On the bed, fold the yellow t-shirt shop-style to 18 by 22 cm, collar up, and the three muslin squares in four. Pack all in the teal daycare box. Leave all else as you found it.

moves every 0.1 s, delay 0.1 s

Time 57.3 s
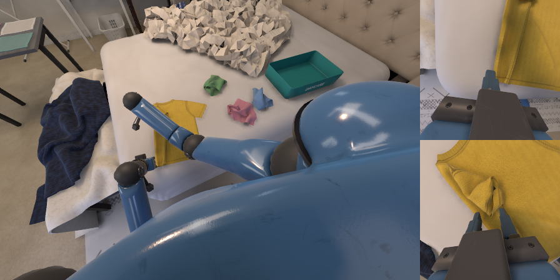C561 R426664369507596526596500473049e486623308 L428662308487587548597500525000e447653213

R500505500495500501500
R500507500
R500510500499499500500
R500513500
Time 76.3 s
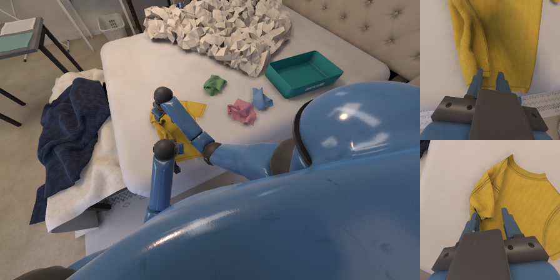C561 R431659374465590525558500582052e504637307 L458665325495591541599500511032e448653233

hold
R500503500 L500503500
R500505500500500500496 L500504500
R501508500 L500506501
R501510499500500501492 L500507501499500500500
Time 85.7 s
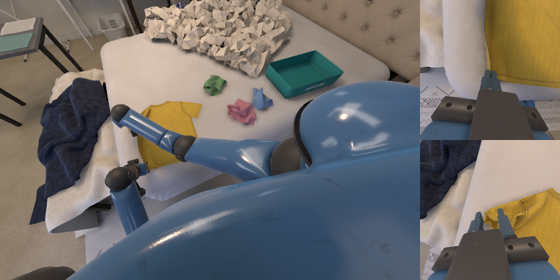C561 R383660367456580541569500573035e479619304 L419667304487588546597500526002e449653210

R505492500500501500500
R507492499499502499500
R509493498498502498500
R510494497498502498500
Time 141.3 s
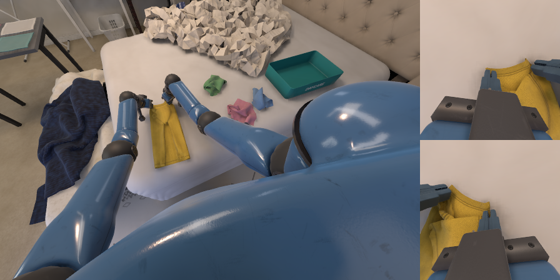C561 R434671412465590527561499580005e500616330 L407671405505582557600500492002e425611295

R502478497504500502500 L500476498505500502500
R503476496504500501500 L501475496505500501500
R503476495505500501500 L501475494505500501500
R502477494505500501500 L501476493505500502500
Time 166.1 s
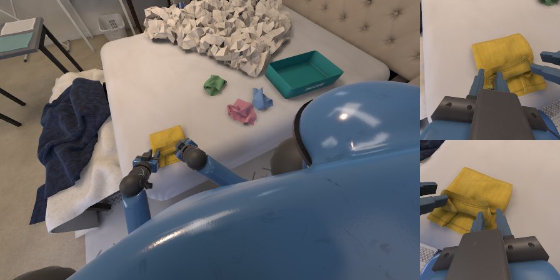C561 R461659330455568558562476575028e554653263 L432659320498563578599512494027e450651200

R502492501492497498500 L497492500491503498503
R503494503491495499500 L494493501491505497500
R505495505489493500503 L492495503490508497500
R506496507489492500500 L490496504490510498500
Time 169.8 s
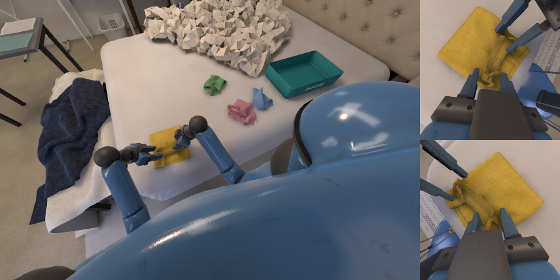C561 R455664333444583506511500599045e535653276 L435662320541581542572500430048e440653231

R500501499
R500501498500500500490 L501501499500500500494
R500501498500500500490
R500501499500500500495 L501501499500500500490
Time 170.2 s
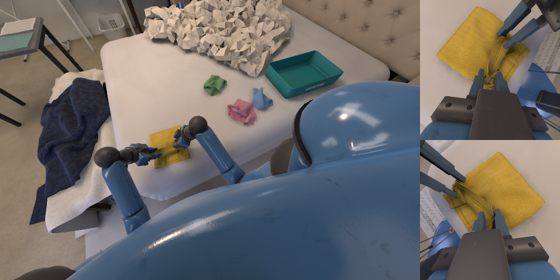C561 R455664332444583506511500599023e536653276 L435662320541581542572500430027e441653231

R500501499 L501501499500500500490
R500501498500500500492 L501501499500500500494
L501501499
R499501499500500500497 L501501499500500500491
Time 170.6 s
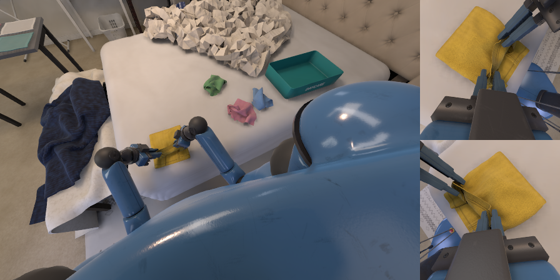C561 R455664332444583506511500599011e536653276 L436662319541581542572500430017e441653231

R499501499
R500501498500500500495 L501501499
L501501499500500500495
R500501499 L501501499
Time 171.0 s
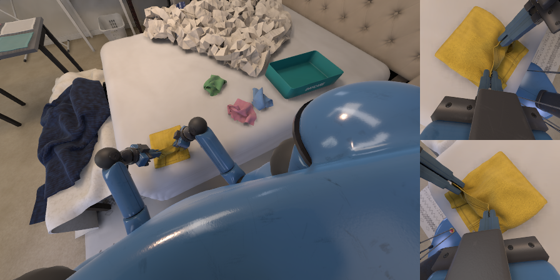C561 R455664331444583506511500599002e536653275 L436662319541581542572500430003e441653230

hold
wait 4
R501500499501500500500 L500501499501500500500
R502499497502500500500 L500500498502500500500
R503497495503500501500 L501498496504500501500
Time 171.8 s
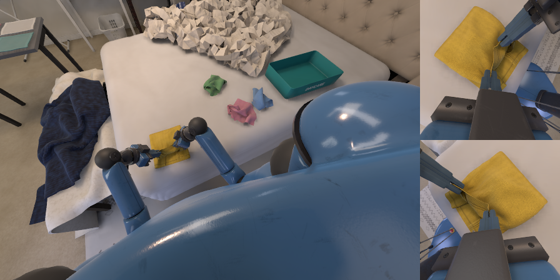C561 R455664331444583507511499599002e536653275 L436662319541581542572500430003e441653229

R504495493504500502500 L501498494505500502500
R505495491506500502500 L501499493505500502500
R505497490507500502500 L501499492506500502500
R505498490507500502500 L501500492507500502500
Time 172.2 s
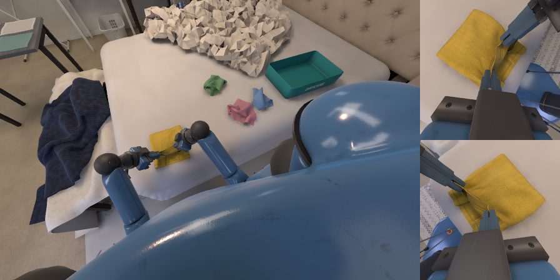C561 R457662328443581512511493599002e540654271 L436661316539579548572506431003e444654225

R506499490507500502500 L501500492507500502500
R505501490507500502500 L501501492507500502500
R505502490507500503500 L501503491507500502500
R505503489507500503500 L501504491508500502500
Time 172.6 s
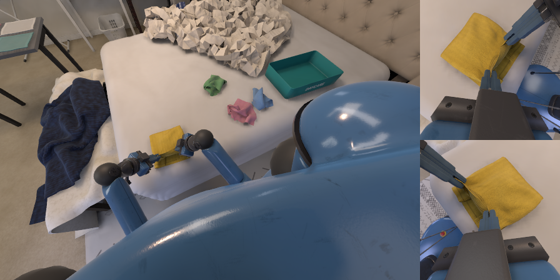C561 R459661324440577521512483598002e547653264 L437660313537574556571516432003e448654216

R505504489507500503500 L501506491508500503500
R504506489508500502500 L501507491508500503500
R503507490508500502500 L501507492508500503500
R503508492508500503500 L501508493508500503500
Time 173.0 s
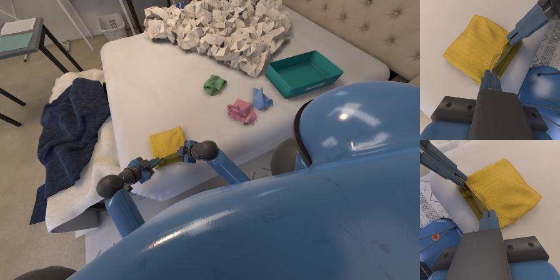C561 R461662319437572529513473595002e557652258 L437662309535568564570526434003e454652206

R503509493508500503500 L501510493508500503500
R503510494508500502500 L501510494507500502500
R503509495507500502500 L500509495507499502500
R502508497505500502500 L500508497505499502500
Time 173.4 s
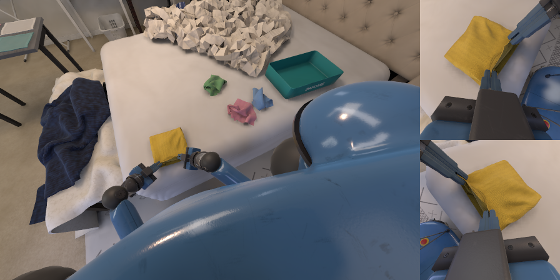C561 R462666316435566537514462591002e567649254 L438666306532562572569537438003e460650198

R501506498503500501500 L500506498503500502500
hold
R501502500501500500500
hold
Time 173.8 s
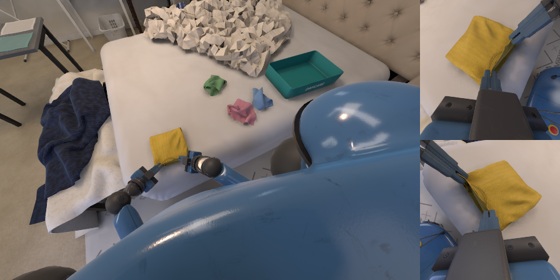C561 R462667315433563540514457589002e571648254 L438668305531558575568541440003e462648194

hold
hold
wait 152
R501503499503500501500 L500503499503500501500
R501504497506500502500 L500504498506500502500
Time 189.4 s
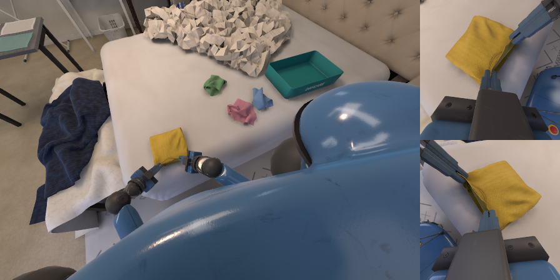C561 R463668315433562541514457589002e571647253 L438668305531558575568541440003e462648195

R501505495506500502500 L501505496507499502500
R502505494505500501511 L501505495505499502511
R503503493500500499500 L502504494499500500500
R502502492494500498512 L502502493494500498500
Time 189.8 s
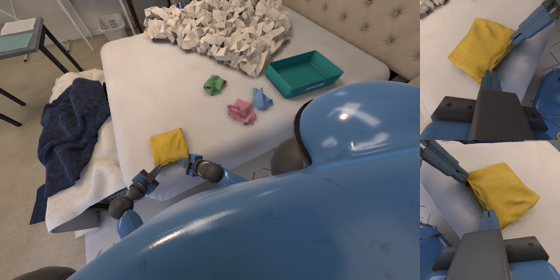C561 R463669313432557546515450585002e576646254 L438669304529552580567548444003e466646191

R502503492492500498500 L502503492492500497500
R502504491492500497500 L503503491492500497505
R503504490493500497500 L503503491493500498500
R504503490494500498500 L503503490494500498500
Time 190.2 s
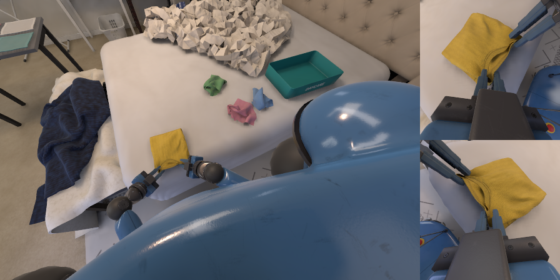C561 R464670309434564539514459590014e576646254 L439670300531559574569540440015e466646191

R506503491496500499500 L502502490495500498500
R508502491496500499500 L500501490496501499500
R509501492496500499500 L499501489496501499500
R508501493497500499503 L499500489497500499500
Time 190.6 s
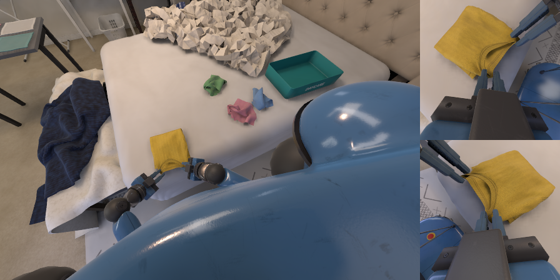C561 R467671305435568535513465593014e578645254 L440670296533564570570533436015e467646191

R504501495497501499500 L497500492497499499500
R502501498496501499504 L496500494496498499503
R502501501495502498500 L494500496496496499500
R503500503494504498500 L494499497496495498506
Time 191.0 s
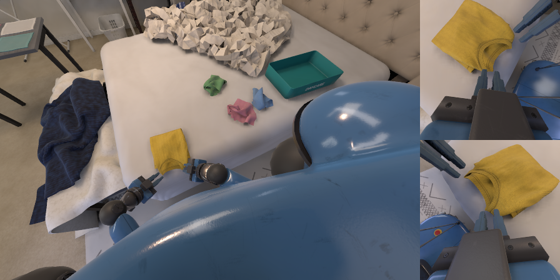C561 R469670303437571531513470594018e579644253 L439669292533567567571529436015e469646192

R504499505493505498500 L494499498494494498500
R505499506493506497505 L493499498493493497500
R506499507492507497500 L492499500493491497500
R507498509491508497500 L491498501492490496504
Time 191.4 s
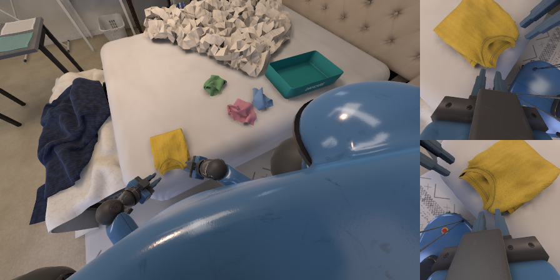C561 R471670305441576529519479596023e574646252 L436669291529571564578521441021e468646193

R508497509491509496500 L490498502491490496500
R509497510490509496504 L489498503490489496500
R509498510490509496500 L490498504490489496500
R508498509491509497500 L491498505491490496503
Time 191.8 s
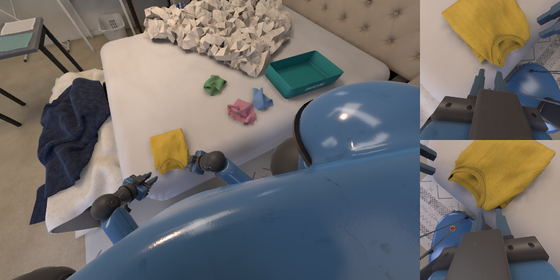C561 R475668309449582524531492595027e567649252 L431667292524578558587509452025e463649197

R506498507494507497500 L493499504494493497500
R504499504496505498500 L495500502496496498500
R502500502 L498501501498498499500
hold
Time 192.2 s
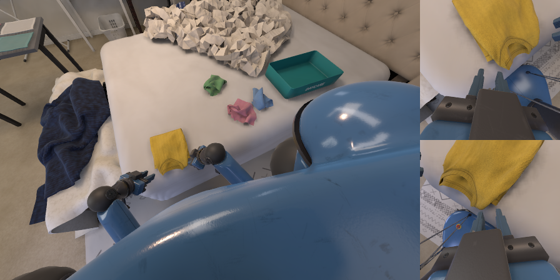C561 R477667312454587521541500591027e561650254 L428666293521583552592500462028e458651203

L500501500
hold
R500501500
R500497500 L500497500
R500491500e497492503 L500491500e498492503
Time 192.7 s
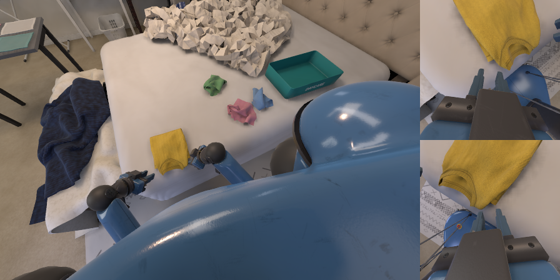C561 R478667312455587521542500591027e561650254 L428666294521583552593500462028e458651203

R500484500e497483502 L500484500e499483502
R500478500e497480503 L500478500e498479503
R500476500e495481504 L500475500e497481504
R500478500e496481503 L500478500e498481503
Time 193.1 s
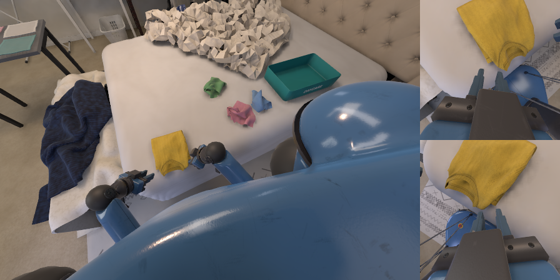C561 R478665312455587521542500591027e560651254 L428665294521583552593500462028e457651204

R500481500e498481502 L500482500e499480502
R500483500e498481502 L500483500e499480502
R500483500e498481502 L500482500e499481502
R500482500e498481502 L500481500e498481502
